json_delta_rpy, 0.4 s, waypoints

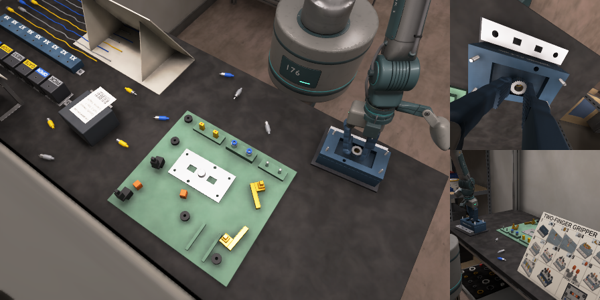R 425 287 79, 17 16 -97, -11 98 14, 25. Base. Camera 948 195 810, -41 -27 -87, -53 85 -1

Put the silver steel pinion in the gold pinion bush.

{"arm": {"position": {"x": 0.0, "y": 0.0, "z": -10.1}, "grip": 0.17}}
